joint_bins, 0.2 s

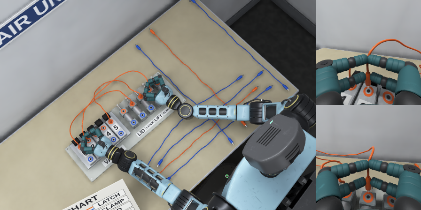R joints 19 6 -40 71 95 34 14, 647 -73 112, 100 3 -1, 3 -100 0, 0, tips 19 -6 107, 19 7 109, -19 11 108, -19 -11 108. L joints 17 -4 6 66 35 10 48, 692 273 113, 98 17 -1, 17 -98 -2, 0, tips 19 5 109, 19 -8 109, -19 -11 109, -19 10 108. Torso joints 810. Base. Camera 126 345 1703, 24 -22 -94, -76 -65 -4

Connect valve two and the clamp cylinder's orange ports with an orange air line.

129 128 127 123 124 129 135 0 128 128 128 128 128 128 128 128 128 128 128 128 130 131 124 121 128 133 131 0 128 128 128 128 128 128 128 128 128 128 128 128 128 128 128 128
